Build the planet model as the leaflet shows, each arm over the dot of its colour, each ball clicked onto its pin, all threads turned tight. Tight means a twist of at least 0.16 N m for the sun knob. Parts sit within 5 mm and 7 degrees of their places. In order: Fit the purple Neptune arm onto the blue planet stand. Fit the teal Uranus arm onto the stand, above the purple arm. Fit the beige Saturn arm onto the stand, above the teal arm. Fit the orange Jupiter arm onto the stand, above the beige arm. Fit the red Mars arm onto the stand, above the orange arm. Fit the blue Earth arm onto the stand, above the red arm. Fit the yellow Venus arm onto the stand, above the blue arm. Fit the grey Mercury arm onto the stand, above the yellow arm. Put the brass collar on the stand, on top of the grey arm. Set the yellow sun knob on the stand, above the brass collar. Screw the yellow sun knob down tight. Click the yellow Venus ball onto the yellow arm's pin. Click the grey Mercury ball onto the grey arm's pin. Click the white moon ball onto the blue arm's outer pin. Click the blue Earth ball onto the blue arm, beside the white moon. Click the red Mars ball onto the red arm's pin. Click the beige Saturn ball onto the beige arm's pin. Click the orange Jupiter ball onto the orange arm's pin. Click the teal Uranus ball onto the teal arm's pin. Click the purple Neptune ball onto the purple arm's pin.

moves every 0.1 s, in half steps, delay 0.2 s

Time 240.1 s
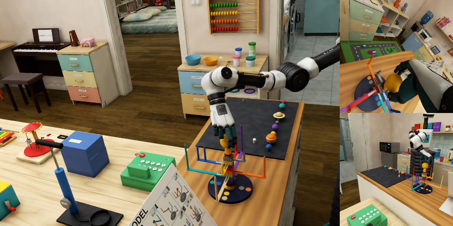C527 R535668500500600500515500401058t515510624i524584626m507583625r490540566l478539560e605629537

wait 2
R506496499500502500500t500505500i500495500m500495500
R504496499500506500500
R504498499500518500500t500505500m500495500
R504496499500534500500t500502500i500500499m500499500
R506498499500554500500t501509499i500497499m500497499r500501498l501501498
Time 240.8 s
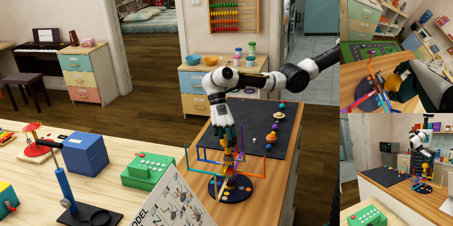C527 R535668500500600500512500401051t515513624i524579626m507579626r490540566l478539560e605630537

R504496499500570500500t502518498i499493499m500493498r500500497
R507496497500582500500t503522496i499491499m499491497r500500497l501501497
R505496497500594500500t503518498i499494500m500492498r500500497
R505496497500606500500i499492499m500490498r500500497l501500498
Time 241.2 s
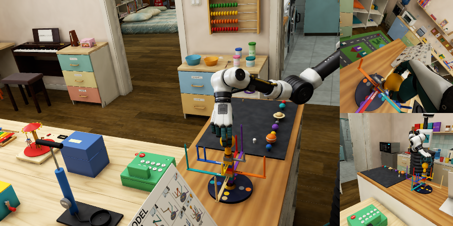C527 R535668500500600500472500404047t513515624i524577625m507578625r490540564l479540558e611644539

R505496497500610500500t503513499i500493500m500492499r500500497l500500498
R505498497502612500500t503510499i500495500m500494499r500500497l500500498
R505498497502610500500t503507499i500496500m500495499l500500498
R505498497502612500500t502504499i499497499m500496499r500501497l500501498
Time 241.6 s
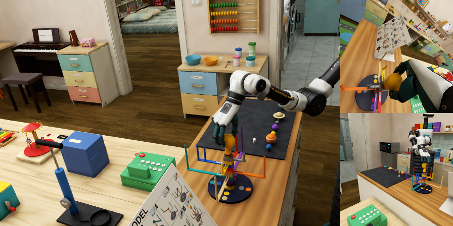C527 R535668500500600499411500455047t513516624i524578626m506579625r490540560l479540555e623657529

R505498497502612500500t502503500i499498500r500501499
R505498497502610500500
R505498497502610498500t502506500i500495500m500494499r500501501l500500501
R505498497502604498500t501508499i500494499m500492499r500501500l501500500
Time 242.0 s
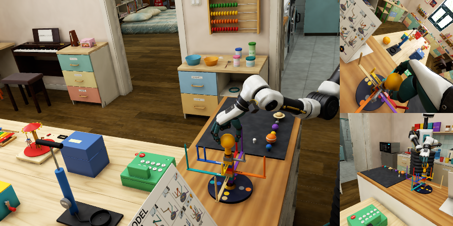C527 R535668500500600499402500521048t514516624i523579625m506579625r490541558l478541553e627654520

R504498499502590498500r500501499l500500499
R504496499502570498500t501507499m500494499r500501498l500501498
R506496499502540498500t501506499i499496500m500495499
hold
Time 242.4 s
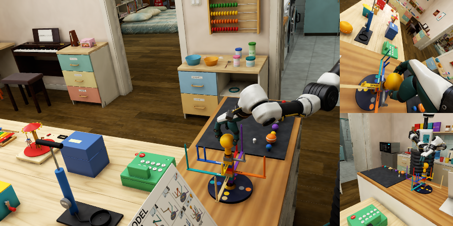C527 R534668500500600499437500578047t514516624i524578625m506578626r490542558l478541553e623641514

Rt501505500l501499501
R506496499500500500500t500505500r500500501
hold
hold
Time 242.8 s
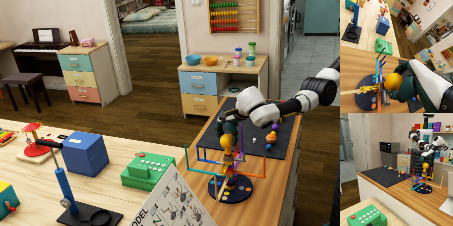C527 R535668500500600500446500584048t515516624i524578626m506579626r490542557l478541552e620635513

Rt500502500i500498500m500498500
R505498497500496498500t500499500i500501500m500501500r500500499
R505498497500486498500t500498500i500502500m500502500
R505498497500472500500t500495500i500504500m500504500
R504498499500450500500t500495500i500504500m500504500
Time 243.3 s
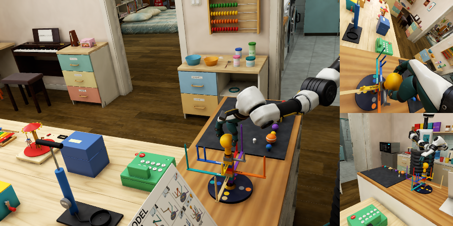C527 R535668500500600500444500583050t515515625i524580626m506580626r490542558l479541552e620636513

R502496498500428500500
R502496500500412500500
R504496501500400502500r500499502l500500502
R504496501500392502500r500500503l500498503
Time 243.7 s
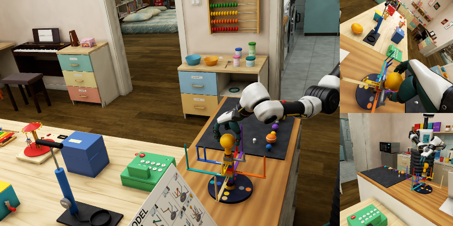C527 R535668499501600500417501556059t515510625i524584626m506584626r490542557l479541552e624645514

R502496500502388502500m500499500r500499503l500499505
R502496500502388502500l500499504
R502496500500388500500r500500502l500500504
R502496500500388500500r500500502l500500502
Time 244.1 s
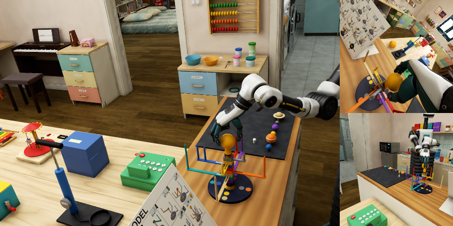C527 R535668500500600501403500476059t515510625i524584626m506584626r490541561l478539557e626657525

R502496498500388500500
R504496499498390498500r499500502
R504494501498392498500
R502494500498400498500r500500502
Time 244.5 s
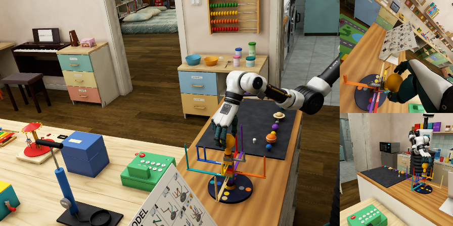C527 R535669499499600501448500414059t515510625i524584626m506583626r490541563l478539559e616652537

R504496499498418500500
R504494501498436500500
R504496501500456500500r500499501
R504494501500478500500
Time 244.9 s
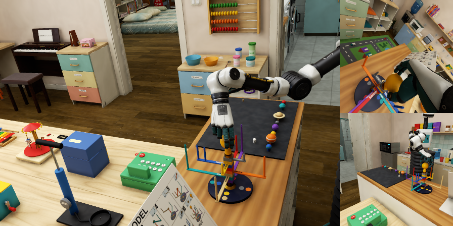C527 R535669499500600500500500400059t515510625i524584626m506583626r490541565l478539559e608639538

Rr500499501
hold
hold
R504496499500502500500t500504500i500496500m500495500
R504496499500506500500
